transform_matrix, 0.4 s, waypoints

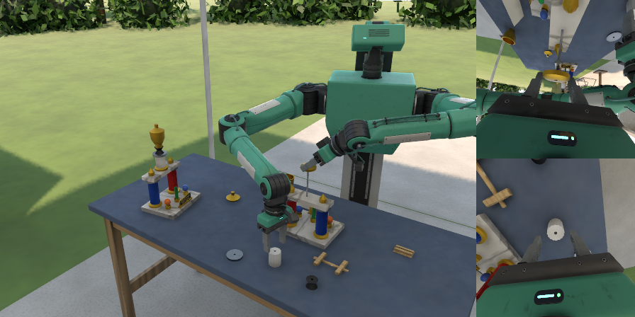R 695 -234 78, 1 0 -100, 86 -51 1, 60. L 504 -165 280, -24 -70 -67, 94 -33 0, 53. Base. Camera 1739 16 869, -86 -30 -42, -32 95 -3
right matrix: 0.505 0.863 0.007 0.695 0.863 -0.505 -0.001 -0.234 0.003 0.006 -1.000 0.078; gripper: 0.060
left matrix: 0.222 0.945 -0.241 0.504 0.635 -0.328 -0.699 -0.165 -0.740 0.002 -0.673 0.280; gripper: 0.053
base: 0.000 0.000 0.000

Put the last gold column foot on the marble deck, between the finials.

left matrix: 0.222 0.944 -0.242 0.505 0.635 -0.329 -0.699 -0.165 -0.740 0.002 -0.673 0.271; gripper: 0.043
